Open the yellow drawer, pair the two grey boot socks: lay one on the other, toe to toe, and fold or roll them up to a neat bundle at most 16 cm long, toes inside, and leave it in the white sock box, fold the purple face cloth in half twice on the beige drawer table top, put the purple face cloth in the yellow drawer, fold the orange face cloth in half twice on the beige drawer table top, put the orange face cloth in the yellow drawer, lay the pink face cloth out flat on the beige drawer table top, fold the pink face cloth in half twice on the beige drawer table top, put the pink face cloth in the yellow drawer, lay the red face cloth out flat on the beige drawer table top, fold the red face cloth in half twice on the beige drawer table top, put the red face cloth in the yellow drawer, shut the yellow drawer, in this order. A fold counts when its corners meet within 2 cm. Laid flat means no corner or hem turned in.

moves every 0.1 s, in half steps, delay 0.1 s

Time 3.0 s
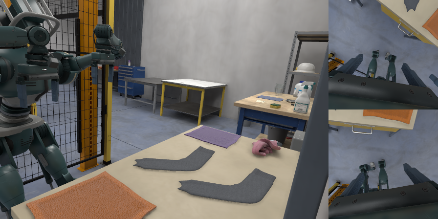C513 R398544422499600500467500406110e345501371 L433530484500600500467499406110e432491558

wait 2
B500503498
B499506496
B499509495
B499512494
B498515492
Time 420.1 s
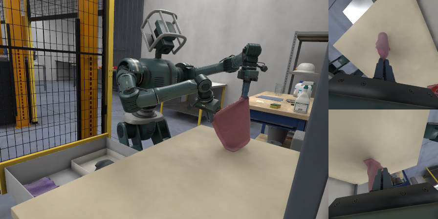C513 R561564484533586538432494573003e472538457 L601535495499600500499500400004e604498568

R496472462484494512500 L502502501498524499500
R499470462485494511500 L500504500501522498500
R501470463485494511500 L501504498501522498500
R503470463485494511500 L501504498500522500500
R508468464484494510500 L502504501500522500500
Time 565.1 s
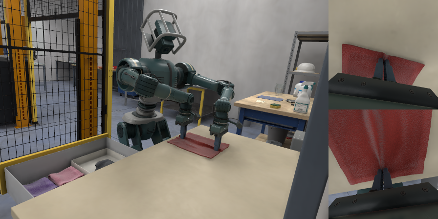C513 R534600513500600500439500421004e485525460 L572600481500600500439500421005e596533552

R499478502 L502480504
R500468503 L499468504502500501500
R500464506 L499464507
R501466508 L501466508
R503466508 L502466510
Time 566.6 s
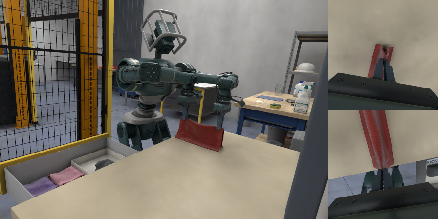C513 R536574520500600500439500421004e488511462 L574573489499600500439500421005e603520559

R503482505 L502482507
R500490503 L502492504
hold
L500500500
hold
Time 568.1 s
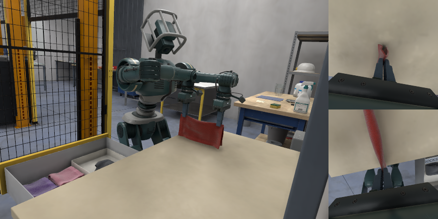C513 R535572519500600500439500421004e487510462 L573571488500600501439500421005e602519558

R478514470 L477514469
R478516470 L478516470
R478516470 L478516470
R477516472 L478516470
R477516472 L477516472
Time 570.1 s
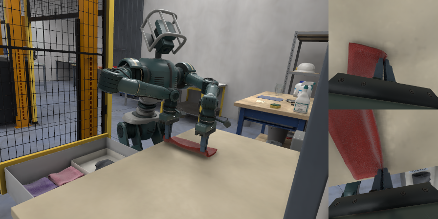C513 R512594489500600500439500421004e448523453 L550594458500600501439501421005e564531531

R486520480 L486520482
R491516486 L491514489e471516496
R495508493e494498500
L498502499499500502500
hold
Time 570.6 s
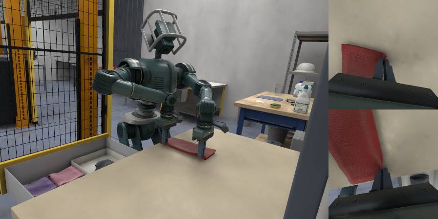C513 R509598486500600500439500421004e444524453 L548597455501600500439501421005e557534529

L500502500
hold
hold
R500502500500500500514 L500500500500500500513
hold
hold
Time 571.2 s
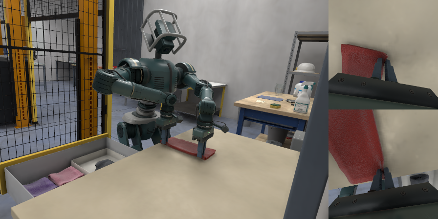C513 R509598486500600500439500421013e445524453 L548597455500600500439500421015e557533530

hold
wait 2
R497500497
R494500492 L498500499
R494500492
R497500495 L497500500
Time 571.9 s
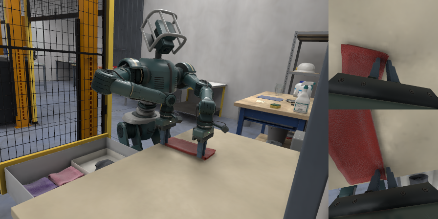C513 R508598485500600500439500421018e443524453 L547597455500600500439500421018e557533530

hold
hold
hold
R497500497 L498500496497500500500
R497500495 L495500493496500502500
R494500492500500497500 L492502488493500505500
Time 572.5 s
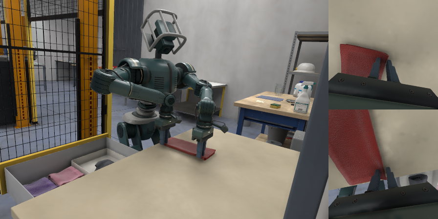C513 R508598484500600500439500421018e442524453 L547597455500600499439499421018e557534530

R491500489 L489502485492500506500
R489500488 L491500486492500506500
R492496488 L491498486495500506500
R494492492 L494494492496500505500
R497488495 L494488495496500502500
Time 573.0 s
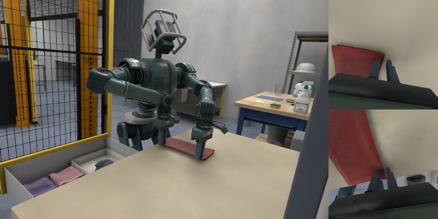C513 R506597482501600500439500421018e438524454 L545597451495600493439491421018e557534530

R498484499 L500484497
R500484500 L500484500
R498486499 L502484501
R500486500 L503486503
R500488500 L502488501
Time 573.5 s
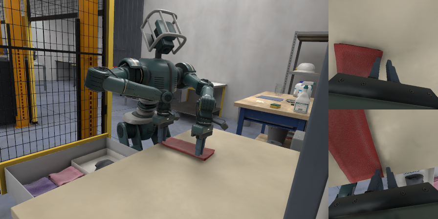C513 R505594481501600500439500421018e437522454 L544593451494599491439490421018e559532530

R500492500 L502490501
hold
hold
hold
R504498501500508500540 L512496505500502500500
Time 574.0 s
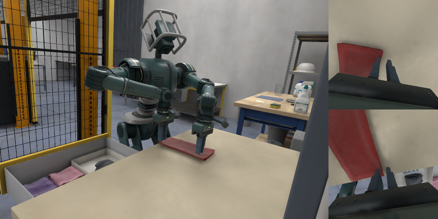C513 R505592481501600500439500421018e436521454 L545591451494599492439490421018e561531530

R507496501500516500540 L525492511501506498500
R510494501502524501540 L542488516503508500500
R513492501502530501540 L551486521504512498500
R516492500502534501540 L557484523503512497500
R517492499500536500540 L557484523503512497500
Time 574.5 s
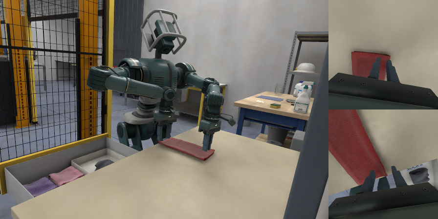C513 R508591481500600500425500434050e439521454 L554589455495600494434492426018e568530532

R518494500500536500540 L554486521504512498500
R520496499500534500540e521494497 L549490517504512498500
R523498499500534500537e524494497 L546494514503512497500
R525498496500534500500e524494497 L543498514503512497500
R525500496500534500500 L542500513503512497500
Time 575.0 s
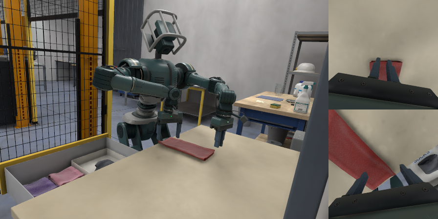C513 R514589481500600500406500465100e446520453 L569586460497600497425496434018e578528537

R525500496500534500500 L542500513503512497500
R525500496500536500500 L542500513501512498500
R525500496501536498500 L543498511501512498500
R525500496501534498500 L542498513503512500500
R525500496500534500500 L542500513504512498500
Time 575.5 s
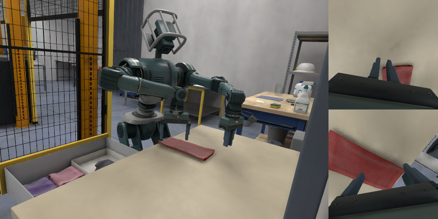C513 R520589480500600501400500495110e451521452 L579586463498600499418498442018e582528539

R527500497500534500500 L542500513501512498500
R528502495500534500500 L545500513501514498500
R529502494500534500500 L543500514501514498500
R532504491500534500500 L543502514501512498500
R535504491500534500500 L546502517500512500500
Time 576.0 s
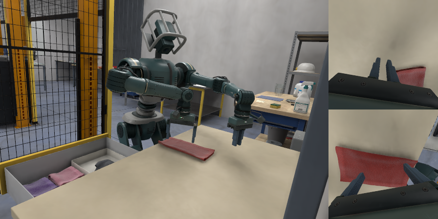C513 R529590478500600500405500530110e459522453 L592586467500600501411500454018e586527542

R535504491498534499500 L546504517500514500500
R534504492498536499500 L544504517500514500500
R532506491501534498500 L542504516500514500500
R528504493501526498500e523498501 L536502513500510500500
R518502495500520500500 L526502510500508500500
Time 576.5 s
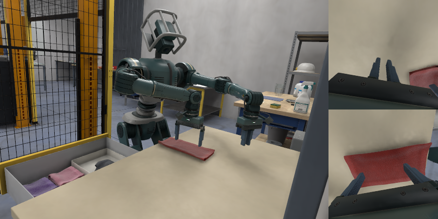C513 R537591476500600501417500556110e465523454 L603587471499600500407500464018e589528545

R510500498 L513500503
hold
hold
L500500500
hold
R494504500
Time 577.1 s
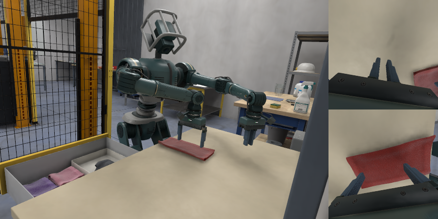C513 R538591475500600500420500561110e468523454 L605587472499600500406500466018e590528546

R487508499
R479510497
R474514496498502499500
R476518497
R479520497
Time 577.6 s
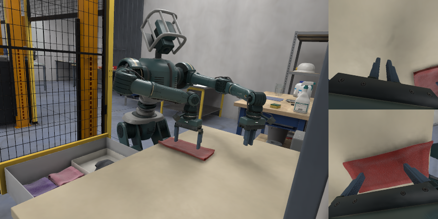C513 R534594475501600500421501561110e464523453 L605587472499600500406500466018e590528546

R484518497
R489514498
R494508500
hold
hold
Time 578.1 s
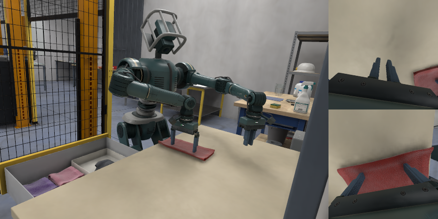C513 R531598474501600500421501561110e460525453 L605587472499600500406500466018e590528546

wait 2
R500502500
R500504500
R500504500
R500504500
R500504500
R500504500
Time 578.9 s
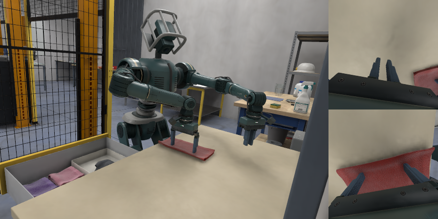C513 R531598474501600500421501561110e460526453 L605587472499600500406500466018e590528546

hold
R500502500
R500502500
R500504500
hold
hold
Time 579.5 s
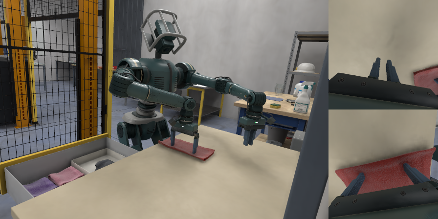C513 R531599474501600500421501561110e461526453 L605587472499600500406500466018e590528546

hold
R497502497
R494502495
R489502488
R482502481
R476504476
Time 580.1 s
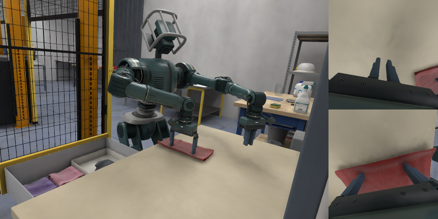C513 R529599473501600500421501561110e459526453 L605587472499600500406500466018e590528546

R471504472
R468502469
R467502468 L500500500
R467504468
R467504468
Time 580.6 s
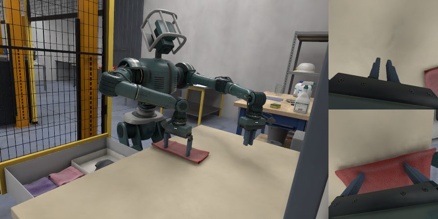C513 R522599466501600500421501561110e450526453 L605587472499600500406500466018e590528546

R465504470
R465502470
R467504468
R465504467
R465504467
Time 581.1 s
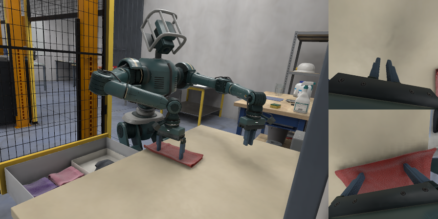C513 R513599458501600500421501561109e441525453 L605587472499600500406500466018e590528546

R467504468
R467504468
R467504468
R467504468
R465504467
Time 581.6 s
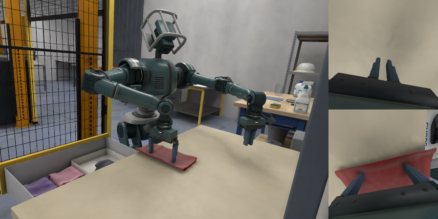C513 R505599450501600500421501561109e433525455 L605587472499600500406500466018e590528546

R465504467
R465504470
R467504471
R473504473
R479504479
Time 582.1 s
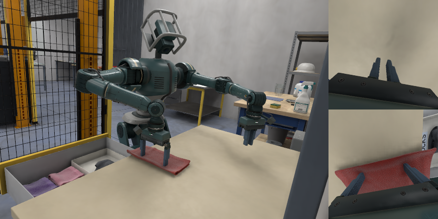C513 R496599441501600500421500561109e425525458 L605587472499600500406500466018e590528546

R483504485
R488502489
hold
hold
hold
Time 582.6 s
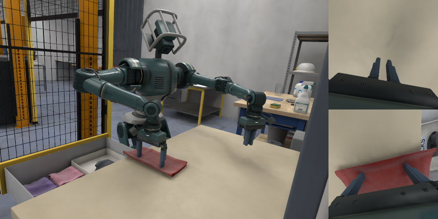C513 R494599439501600500421500561110e423525458 L605587472499600500406500466018e590528546

R497490500
R496480502499500502500
R497476503
R499476502499498502500
R499484502
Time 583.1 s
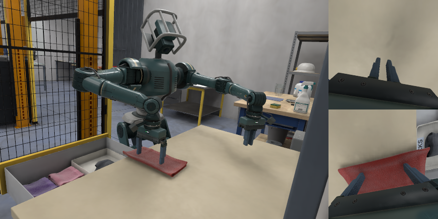C513 R493595440500600500421500561110e422524459 L605587472499600500406500466018e590528546

hold
hold
hold
R499498502501506496460
R496494505502512489460
R495490509503518481460
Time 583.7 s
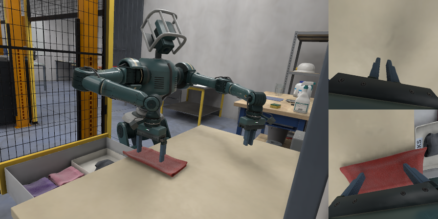C513 R493594440501600500421501562104e422524459 L605587472499600500406500466018e590528546

R495488509504524477460
R495488509504526474500
R494488510504526474500
R494488510504526474500
R494488510504526477500
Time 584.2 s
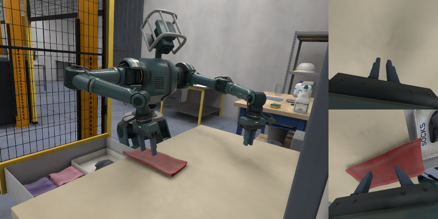C513 R492591442521598500438513577059e410524465 L605587472499600500406500466018e590528546

R492490512506528478500
R491492513507528477500
R490494515509528478500
R490494515509528478500
R491494516509528478500
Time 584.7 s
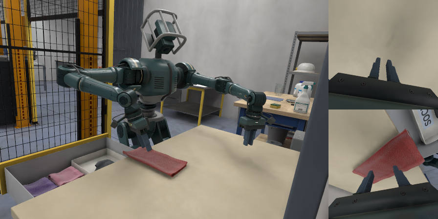C513 R489588446543590497466519592055e396523476 L605587472499600500406500466018e590528546

R490496515509528481500
R490494515509528481500
R490494515510528480500
R490496515511528478500
R490498515513528479500
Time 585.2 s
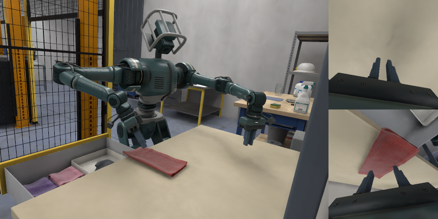C513 R487586450556582491493515599055e390522485 L605587472499600500406500466018e590528546

R490498515514528481500e475500534
R491498516514526481500e481500534
R491498513514526481500e478500534
R490498515514526481500
R488498514514526481500
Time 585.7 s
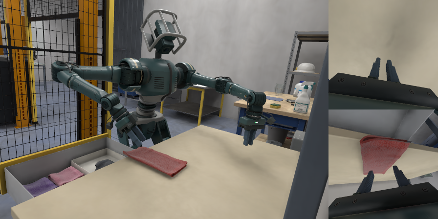C513 R484586454568571484523500597055e383522496 L605587472499600500406500466018e590528546

R490498515516526482500
R488500514516526482500
R489500512516524482500
R493500508511516488500
hold
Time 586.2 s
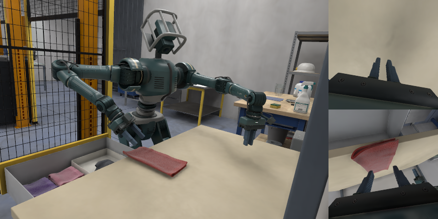C513 R481585457575562477543481588055e380520503 L605587472499600500406500466018e590528546

hold
hold
R495502506507510492500
R491502511516520485500
R488500514519524482500e492500527
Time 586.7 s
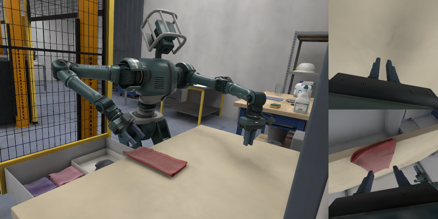C513 R481586458576561475546478586055e379520504 L605587472499600500406500466018e590528546

R488500514517526480500e488502529
R489502512517526480500
R489502512517524480500
R488504511519524482500e498484509 Le500502500
R488504511520524480500e503474497 Le501502498
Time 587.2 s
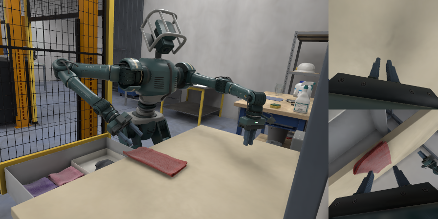C513 R477586462579552466558455568055e377520511 L605587472499600500406500466018e590528546

R489504512520524480500e506472490
R489504509519522479500e505482491
R489506509519524479500e504486490
R489506509519524479500e502492491
R488506511520522480500
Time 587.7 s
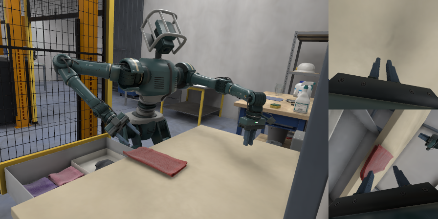C513 R474587465579543456560432541055e378514509 L605587472499600500406500466018e590528546

R486506509520522480500e501494496
R488510508520522480500e507494480
R489514506520522480500e510498471
R489516506519522479500e513502461
R486518507519522479500e513504461
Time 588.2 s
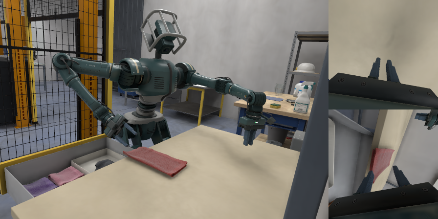C513 R471589467576538448553417518055e379513506 L605587472499600500406500466018e590528546

R486518507521520479500e519506458
R488518505521518479500e519506458
R493526502524516479500e521516455
R496534499526512480500e520518456
R497530497522508482500e516518466
